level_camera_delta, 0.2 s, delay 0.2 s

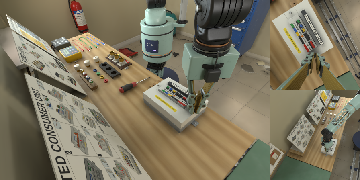R 180 441 361, 0 100 -1, 100 0 -2, 7. Base. Camera 534, -7 67 73, 100 10 0

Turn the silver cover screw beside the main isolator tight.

R495500504501576500499 B500500500
